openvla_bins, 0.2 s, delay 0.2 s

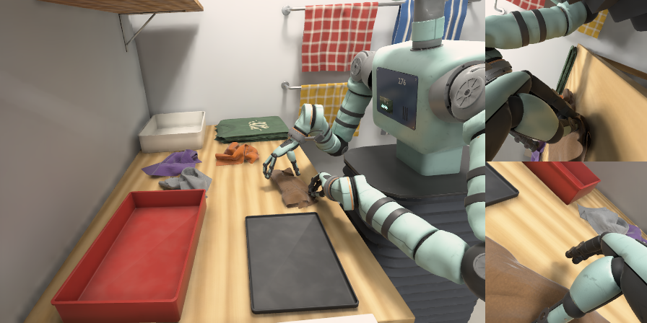R 128 41 898, 6 96 27, -99 8 -8, 81, tips 13 -11 103, 18 88 105, 4 90 105. L 214 95 846, -35 55 76, -5 80 -60, 0, tips 11 -36 103, 15 -46 105, 4 -45 104. Base. Camera 1258, -5 -90 -43

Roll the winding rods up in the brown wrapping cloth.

111 123 140 121 129 126 255 128 128 128 128 128 128 128 128 128 128 128 128 128 128 128 0 128 128 128 128 128 128 128 128 128 128 128 128
